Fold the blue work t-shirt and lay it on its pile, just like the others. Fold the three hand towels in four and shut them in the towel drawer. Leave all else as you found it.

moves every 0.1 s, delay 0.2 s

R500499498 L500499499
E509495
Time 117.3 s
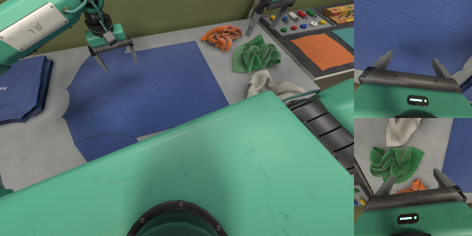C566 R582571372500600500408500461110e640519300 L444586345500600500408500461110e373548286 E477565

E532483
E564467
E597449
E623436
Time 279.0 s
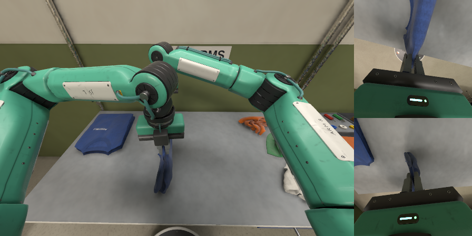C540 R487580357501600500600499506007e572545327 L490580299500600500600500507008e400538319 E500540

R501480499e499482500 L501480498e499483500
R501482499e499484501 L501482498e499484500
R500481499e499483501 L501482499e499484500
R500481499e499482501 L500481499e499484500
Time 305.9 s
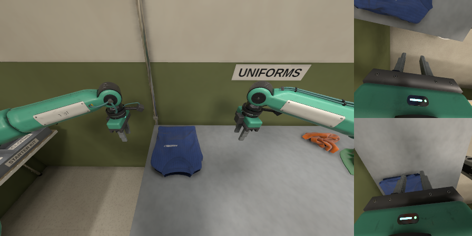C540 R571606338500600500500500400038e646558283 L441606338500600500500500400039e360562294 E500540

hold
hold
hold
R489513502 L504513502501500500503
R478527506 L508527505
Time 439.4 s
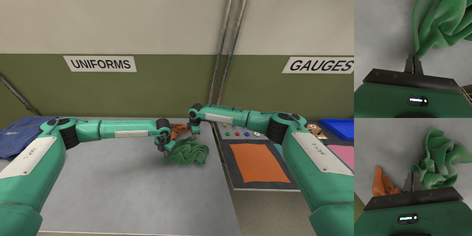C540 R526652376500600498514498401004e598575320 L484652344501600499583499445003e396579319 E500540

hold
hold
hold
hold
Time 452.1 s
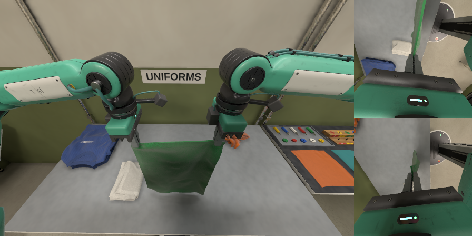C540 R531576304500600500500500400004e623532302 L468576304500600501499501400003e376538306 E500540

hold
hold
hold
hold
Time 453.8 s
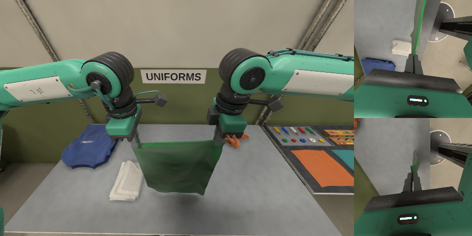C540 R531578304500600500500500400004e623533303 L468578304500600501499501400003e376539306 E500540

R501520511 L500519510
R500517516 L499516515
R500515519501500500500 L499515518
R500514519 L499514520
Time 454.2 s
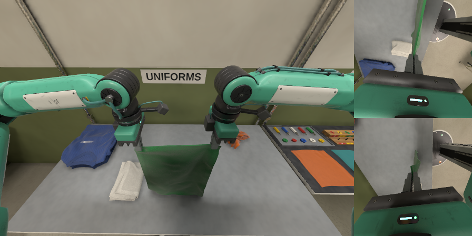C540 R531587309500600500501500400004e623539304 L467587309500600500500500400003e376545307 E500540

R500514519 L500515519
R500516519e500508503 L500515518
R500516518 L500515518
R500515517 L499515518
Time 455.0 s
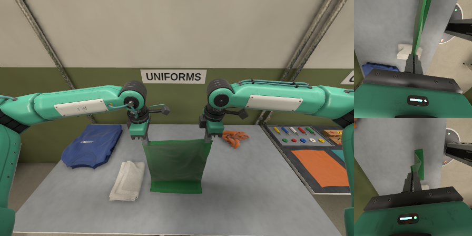C540 R531601326500600500501500400004e622547307 L467601326500600500500500400003e377554309 E500540

R500516517 L500516517
R500516517 L499516517
R500516517 L499516517
R500516517 L499516517
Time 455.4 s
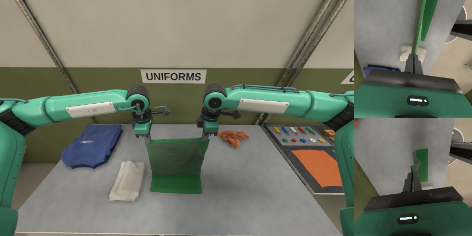C540 R531608334500600500501500400004e620551309 L467608334500600500500500400003e378557310 E500540

R500516517 L500516517
R500517517 L500516517
R501517517e493507505 L500517517
R501516517e495506504 L500517516
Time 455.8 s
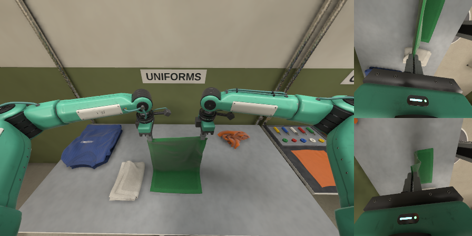C540 R531615342500600500501500400004e618556311 L467615342500600500500500400003e380561311 E500540

R500516516e493507505 L499516516
R500517516 L499517516
R500517517 L500517517
R500516517 L500516517
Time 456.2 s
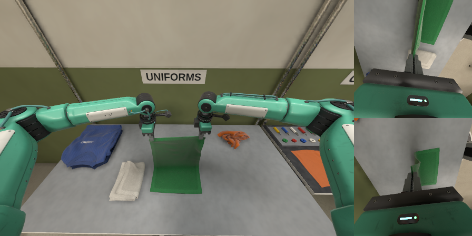C540 R531623350500600500501500400004e615559313 L467624350500600500500500400003e382565313 E500540

R500516517 L500516517
R500516517 L499516517
R500517517 L499517516
R500516516 L500517516
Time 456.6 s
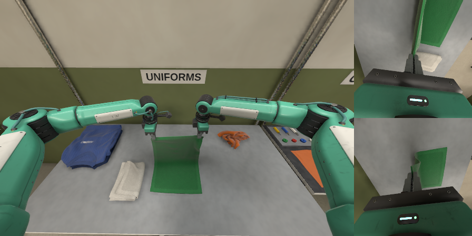C540 R531631358500600500501500400004e612563315 L467631358500600500500500400003e385569314 E500540

R500517516 L500516517
R501516517 L499516517
R500517517 L499517517
R500517516 L500516517
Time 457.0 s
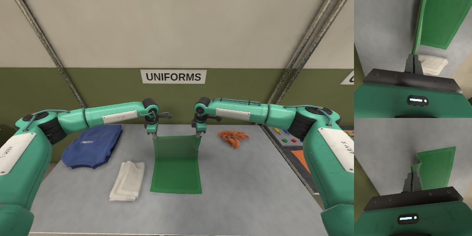C540 R531638366500600500501500400004e608568316 L467639365500600500500500400003e389573316 E500540

R500516517 L500516516
R500516517e486506506 L500517516
R500517516e485507506 L499517516
R500516516 L499516517
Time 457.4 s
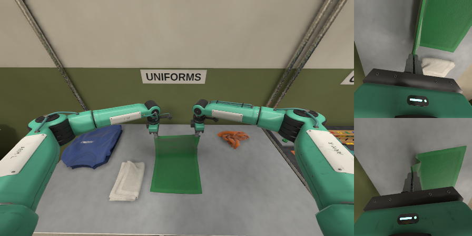C540 R530646374500600500501500400004e603571319 L467646373500600500500500400003e393576318 E500540

R500517516 L499516517
R501517516 L500518516
R500516515 L500516515
R500509509 L500509508
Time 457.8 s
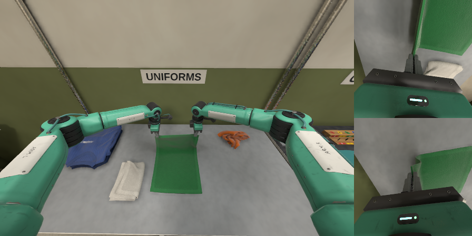C540 R530654381500600500501500400004e597576320 L467654381500600500501500400003e399580319 E500540

hold
hold
L500498498
hold
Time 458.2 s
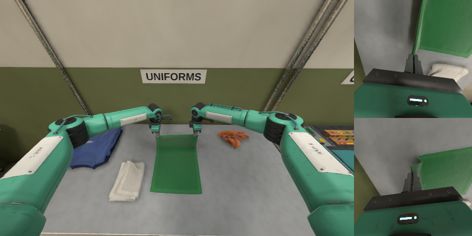C540 R530656384500600500501500400004e595577321 L467657383500600500500500400003e401582320 E500540

hold
hold
R500500499 L499499499
hold
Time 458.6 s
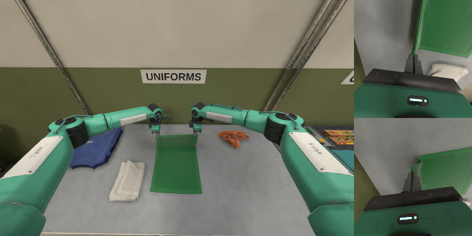C540 R530656384500600500501500400004e595577321 L467657383500600500501500400003e401582320 E500540

R500499499
hold
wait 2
R500491489 L500490489
R500483479 L500483479
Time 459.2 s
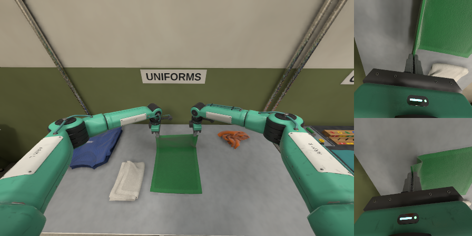C540 R530657384500600500501500400004e595577321 L467657383500600500500500400003e401582320 E500540

R500481474 L499481474
R499485473 L499485474
R499490475e511493496 L499490475500500500500
R500495476501500500500e511494496 L500495476501500500500e488495495
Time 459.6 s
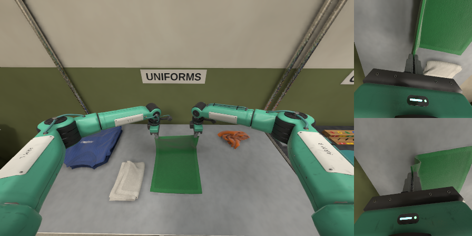C540 R530650374500600501501501400004e602574319 L467650374500600501500501400003e394578318 E500540

R499499474504500500500 L500499475504500500500
R499501473507501500500 L500501474506500500500
R499502473508500500500 L500503474507500500500
R500505474507500500500 L500504475508500500500
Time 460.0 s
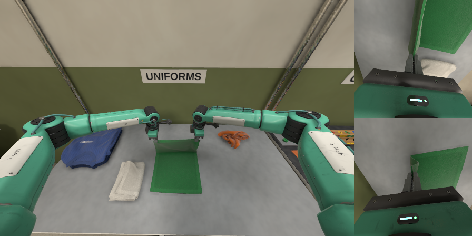C540 R530649363500600507500507400004e609571316 L466649363500600506501506400003e387576314 E500540

R500507475507500500500 L499506476508500500500
R499507476507500500500 L500507477507500500500
R500509477506500500500 L500509478506500500500
R500511477506500500500e503505497 L500511478506500500500
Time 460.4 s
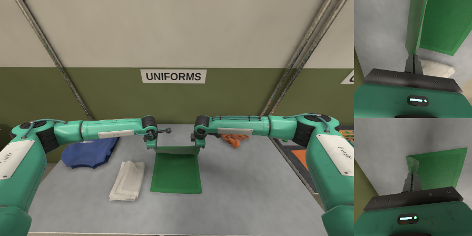C540 R529652353500598518500518402004e614573313 L466652354500598517501517402003e382578311 E500540

R500514478506500500500 L499513479506500500500
R500515479505500499500 L499515479506500500500
R500517479505500499500 L500517480506501500500
R500518480506500500500 L500518480505501501500
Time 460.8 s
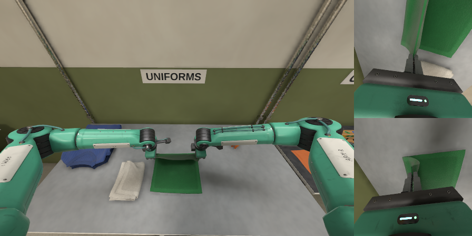C540 R529658344500597526500526403004e616576311 L466658345500597526501526403003e379582308 E500540

R500519480506500500500 L500518481505500500500
R500519479505500500500 L500518480506500500500
R499518479505500500500 L500517480506500500500e500513495
R499517479505500500500 L499517481505500500500e502512496
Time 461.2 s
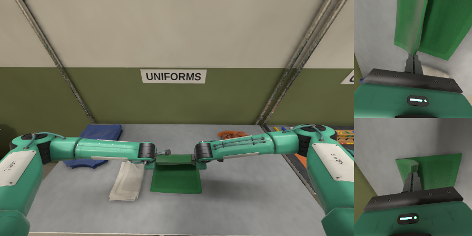C540 R529666336500594534500534406004e616583310 L466666337500594534500534406003e378589305 E500540

R500517480505500500500 L500517481505500500500
R500517480505500500500 L500517481505500500500
R500518480505500500500 L500517481505500500500
R500518480504500500500 L499518480504500500500
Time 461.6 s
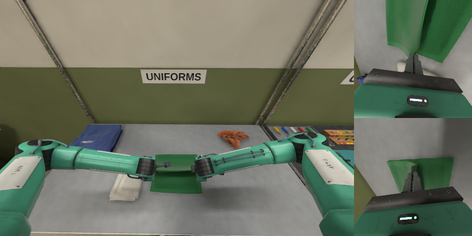C540 R529674327500591540500540409004e615591307 L466674329500591540501540409003e378595303 E500540

R500518480504499500500 L500518481504500500500
R499517481504499500500e494515497 L500516483504500500500
R500510488503500500500 L500509489503500500500
R500503496
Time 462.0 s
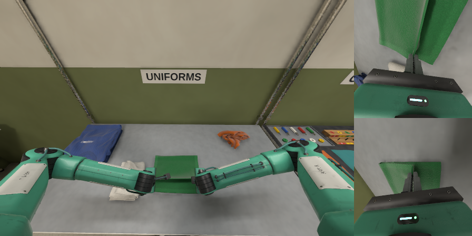C540 R529682319499589546501546411004e614599305 L466682322500589546501546411003e379602300 E500540

L500500499
hold
hold
hold
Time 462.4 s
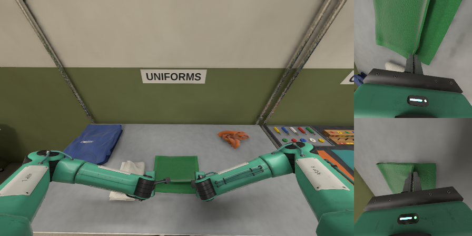C540 R529683318500588547500547412004e613600305 L466683321500588547500547412003e379603299 E500540

hold
R501501494 L500501495
R501504490 L500504491
R501505487 L500505488
R501503488 L501504488e503503500
R502503487 L501503489e507495508
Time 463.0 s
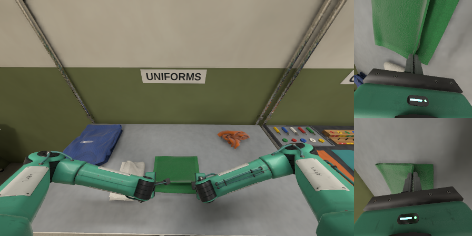C540 R529684316500588547500547412004e614601304 L466684318500589547501547411003e379605298 E500540

R502503487 L501502489e510490514
R501503487 L501502489e513487517
R500502488 L501502489e514487517
R500501492 L500501493e510491511
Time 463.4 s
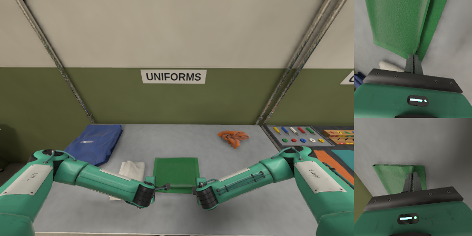C540 R529686311499588547500547412004e614604303 L466686314500588547501547412003e382601303 E500540

hold
hold
hold
R500499495497500499514 L500498495498500500515
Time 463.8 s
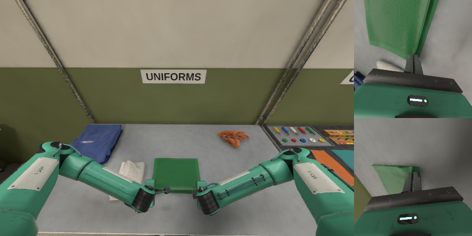C540 R529687308499588547500547412004e613605302 L466687311500588547500547412003e385599306 E500540

R501498491494500499521 L500497491494500500522
R500496487490500500500 L500496486490500500500
R500494484486500500503 L501495484487499500503
R500492488487499500500 L502492489488498500500
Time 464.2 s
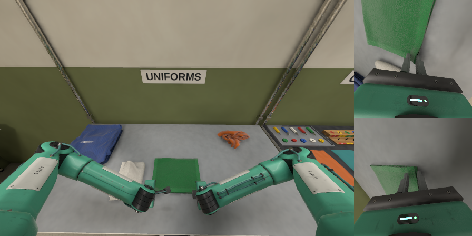C540 R530686306500591541501541409025e614604303 L466686309500591541500541409025e384598306 E500540

R500490495490497499500 L502490495490497499500
R500488498493495499500 L503488498492496499500
R500487500494494499504e500482508 L504487499494496499504
R501486501495494499500 L505486500495496499500
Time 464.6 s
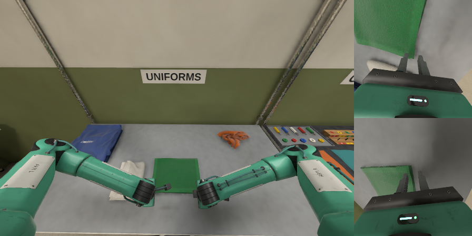C540 R530683302500597525504525403028e615599304 L467683305500597525504525403027e383594307 E500540

R501484502495494499500 L505485501495495499500e502489506
R501483502495494498500 L506483503495495499500
R501483503495494498500 L507483503496495499500
R500489502 L505489501497497499500
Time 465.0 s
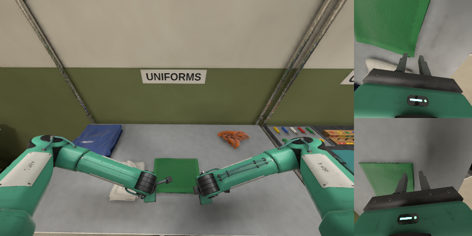C540 R530676303500598517513517402032e616591307 L469676306500598517511517402031e384590309 E500540

R500495500499499500503 L502496499499499500503
R500499499
hold
hold
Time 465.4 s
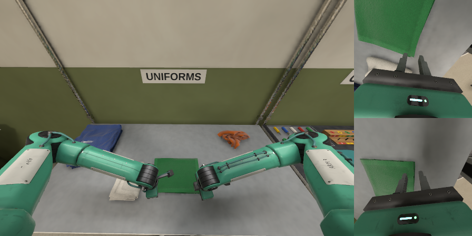C540 R530673304500599514518513403035e617588308 L471673306500599514515514402034e384589310 E500540

hold
hold
hold
R500500498
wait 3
